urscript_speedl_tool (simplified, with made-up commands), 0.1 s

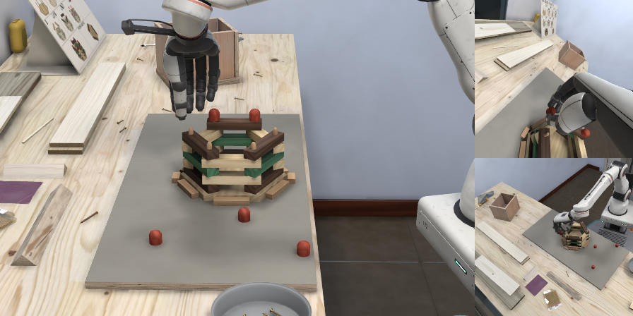R -121 576 1515, -1 100 1, -7 -1 100, 14, tips 21 50 176, 30 87 178, 6 84 177, -18 82 173, -39 85 155. Base. Camera 736, 0 42 91, 100 1 0

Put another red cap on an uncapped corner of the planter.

speedl(in_tool([-0.059, -0.130, -0.038, 0.01, 0.03, 0.08]), a=5)
rq_move(254)
set_thumb([0.000, 0.000, 0.000])
set_index([-0.005, -0.012, -0.001])
set_middle([0.000, 0.000, 0.000])
set_ring([0.000, -0.012, 0.000])
set_little([0.000, 0.000, 0.000])
set_base([0.000, 0.000, 0.00])
